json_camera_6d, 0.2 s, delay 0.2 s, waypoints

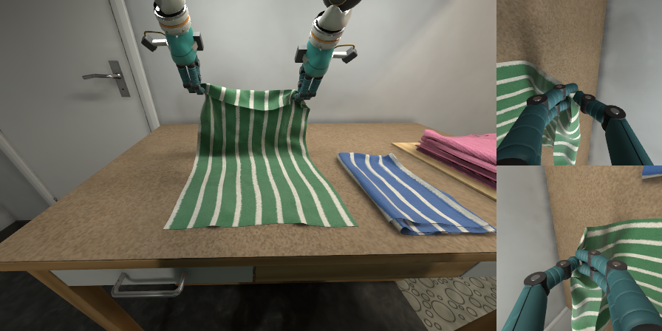R 152 -207 474, 0 32 95, 1 95 -32, 0, tips 0 -9 145, 12 3 146, -12 5 146. L -141 -229 466, 0 32 95, 0 -95 32, 0, tips 0 -1 144, 12 -10 148, -12 -17 145. Base. Head 0 32. Camera 1067, 0 -85 -52
{"right": {"position": [0.152, -0.207, 0.474], "rotation": [1.000, -0.007, -0.002, 0.006, 0.946, -0.324], "gripper": 0.000, "thumb": [0.000, -0.009, 0.145], "index": [0.012, 0.003, 0.146], "middle": [-0.012, 0.005, 0.146]}, "left": {"position": [-0.141, -0.229, 0.466], "rotation": [-1.000, -0.001, 0.000, 0.001, -0.947, 0.321], "gripper": 0.000, "thumb": [0.000, -0.001, 0.144], "index": [0.012, -0.010, 0.148], "middle": [-0.012, -0.017, 0.145]}, "base": [0.000, 0.000, 0.000], "head": [-0.001, 0.551]}

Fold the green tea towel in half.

{"right": {"position": [0.151, -0.177, 0.441], "rotation": [1.000, -0.007, 0.000, 0.006, 0.914, -0.405], "gripper": 0.000, "thumb": [0.000, 0.007, 0.137], "index": [0.012, -0.009, 0.140], "middle": [-0.012, -0.007, 0.140]}, "left": {"position": [-0.141, -0.196, 0.430], "rotation": [-1.000, -0.002, 0.000, 0.002, -0.916, 0.402], "gripper": 0.000, "thumb": [0.000, -0.016, 0.135], "index": [0.012, 0.008, 0.140], "middle": [-0.012, -0.010, 0.143]}, "base": [0.000, 0.001, 0.000], "head": [-0.001, 0.543]}
